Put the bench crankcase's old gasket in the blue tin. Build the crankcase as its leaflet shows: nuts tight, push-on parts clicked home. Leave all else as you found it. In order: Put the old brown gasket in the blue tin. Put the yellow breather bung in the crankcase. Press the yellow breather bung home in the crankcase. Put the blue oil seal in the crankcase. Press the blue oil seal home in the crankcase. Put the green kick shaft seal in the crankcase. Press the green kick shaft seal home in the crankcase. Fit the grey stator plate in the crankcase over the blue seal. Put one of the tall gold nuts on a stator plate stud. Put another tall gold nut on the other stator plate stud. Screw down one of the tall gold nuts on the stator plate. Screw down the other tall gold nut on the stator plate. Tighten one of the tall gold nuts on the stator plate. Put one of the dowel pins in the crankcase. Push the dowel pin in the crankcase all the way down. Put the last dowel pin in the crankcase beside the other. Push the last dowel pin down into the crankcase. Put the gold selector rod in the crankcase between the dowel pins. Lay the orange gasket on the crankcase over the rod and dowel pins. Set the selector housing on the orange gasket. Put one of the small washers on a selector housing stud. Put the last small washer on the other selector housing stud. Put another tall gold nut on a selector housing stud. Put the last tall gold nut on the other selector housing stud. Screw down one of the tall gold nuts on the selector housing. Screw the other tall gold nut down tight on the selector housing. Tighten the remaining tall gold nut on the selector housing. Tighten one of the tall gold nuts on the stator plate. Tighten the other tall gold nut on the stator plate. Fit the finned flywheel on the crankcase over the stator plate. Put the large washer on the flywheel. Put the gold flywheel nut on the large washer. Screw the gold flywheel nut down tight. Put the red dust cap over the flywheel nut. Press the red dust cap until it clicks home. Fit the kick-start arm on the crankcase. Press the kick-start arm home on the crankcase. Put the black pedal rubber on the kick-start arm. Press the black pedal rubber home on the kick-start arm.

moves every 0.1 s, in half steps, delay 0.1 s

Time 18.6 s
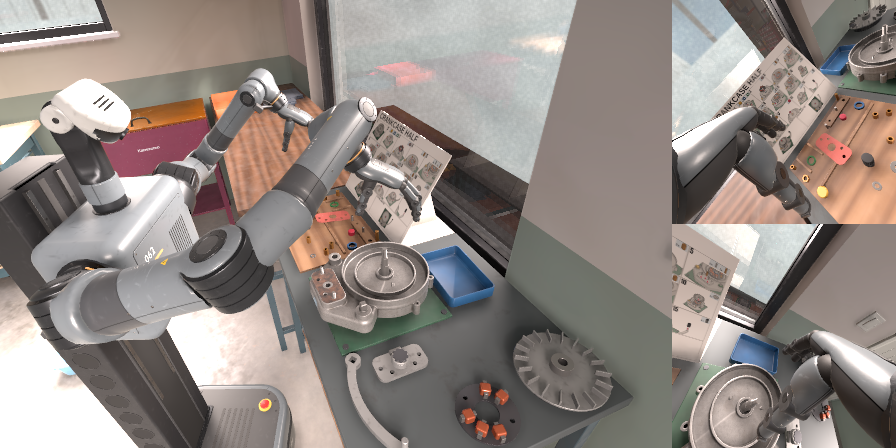C535 R521614418499600500600501498096t517487622i529606624m506607625r482607621e462578336 L467617518500600500400500503096t517513622i529394623m506393625r482393621e377629523

hold
R500496500 L500496500
R500488500e500488500 L500488500e500488500
R500476500e500474500 L500476500e499474498
R499464498e500462500 L499464498e499462498
R499454498e500458500 L499454498e501456502
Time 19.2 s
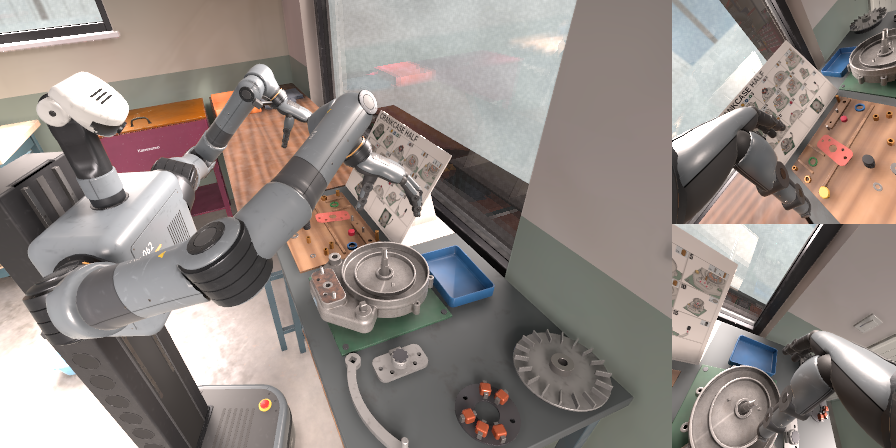C535 R521608418499600500600501498096t517487622i529606624m506607625r482607621e462573336 L467612518500600500400500503096t517513622i529394623m506393625r482393621e377624523

R499446498e498454501 L500446500e507452503
R500452500e498456501 L500452500e504456502
R500460500e500460500 L500460500e500460500
R500460500e500460500 L500460500e500460500
R500462500e500462500 L499462498e499462498
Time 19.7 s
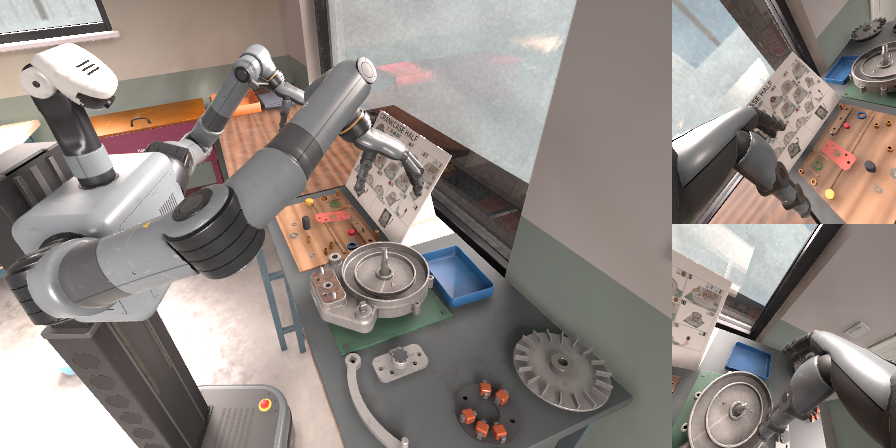C535 R521596418499600500600501498096t517487622i529606624m506607625r482607621e462561336 L467599518500600500400500503096t517513622i529394623m506393625r482393621e378611523

R500460500e500460500 L499460498e499462498
R500456500e500458500 L500456500e500458500
R500456500e500458500 L500458500e500458500
R500460500e500458500 L500460500e499458498
R497460499e500458500 L500458500e497458499
